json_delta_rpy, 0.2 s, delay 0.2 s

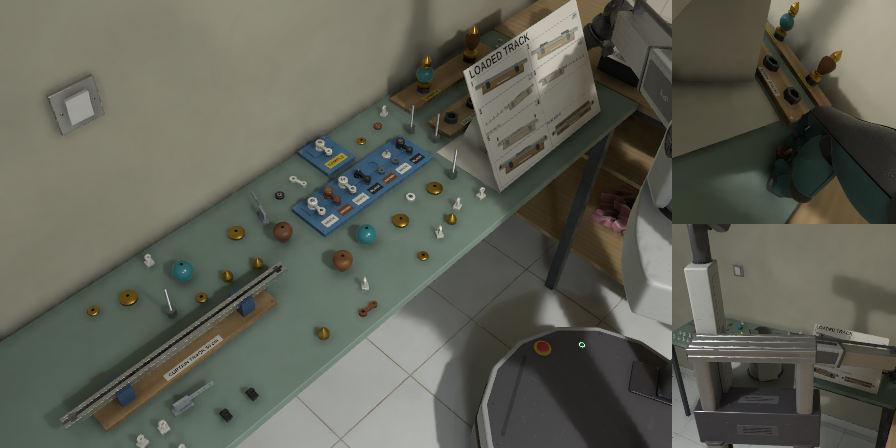R 368 -666 -4, 0 1 -100, 99 12 0, 8, tips 18 29 104, 18 67 105, 7 37 87, -8 31 78, -19 33 70. Base. Camera 292 1058 1203, 26 -62 -74, -92 -39 0

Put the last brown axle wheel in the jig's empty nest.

{"arm": {"grip": 0.03, "thumb": {"thumb_x": -0.1, "thumb_y": 0.8, "thumb_z": 0.0}}}
